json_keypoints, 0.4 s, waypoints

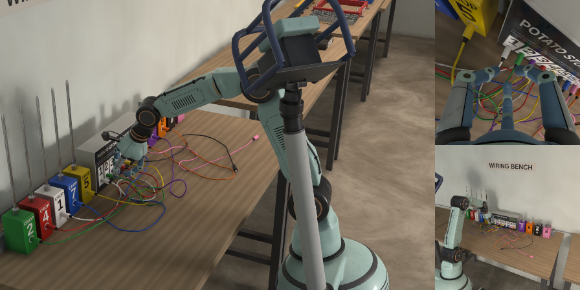R 571 54 80, 45 -1 -89, -2 -100 0, 30, tips 0 -23 147, 20 12 147, -19 11 146. Base. Camera -301 1491 1005, 32 -84 -45, -93 -37 3
{"arm": {"points": [516.7, 54.8, 187.5, 571.2, 78.5, 80.3, 570.5, 28.8, 80.4], "thumb": [0.0, -23.1, 146.5], "index": [20.0, 11.7, 147.0], "middle": [-19.2, 11.3, 146.5]}, "base": [0.0, 0.0, 0.000]}

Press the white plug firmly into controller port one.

{"arm": {"points": [528.8, 64.4, 177.6, 583.3, 89.1, 70.6, 583.1, 39.1, 70.6], "thumb": [0.0, -22.5, 146.4], "index": [19.5, 11.7, 146.5], "middle": [-20.0, 11.2, 146.3]}}
